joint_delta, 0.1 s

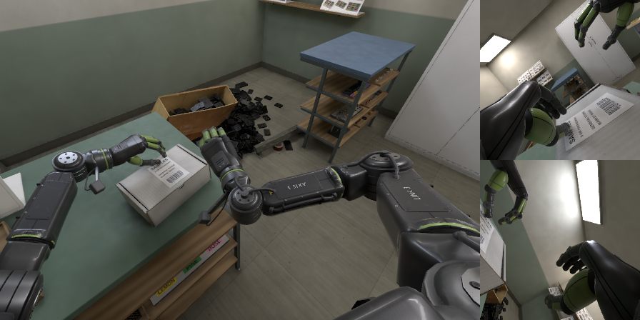R joints 62 40 -91 121 -31 -81 64, 543 -119 1028, 82 -29 -49, 57 44 69, 52, tips 15 13 125, 21 80 126, 4 80 125, -13 81 122, -27 83 110. L joints 52 16 -33 50 107 -60 -78, 640 50 958, 21 -60 -77, -26 73 -64, 14, tips 15 -33 124, 21 -61 125, 4 -62 125, -13 -63 122, -28 -65 109. Torso joints 460. Base. Head -20 45. Camera 100 -28 1432, 66 -24 -71, -34 -94 0

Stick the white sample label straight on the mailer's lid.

R500500500500500500500499t500500500i500500500m500499500r500500500l500500500 L498500500502499502501502t500501500i500499500m500500500r500500500l500499500 B500500500 E501500
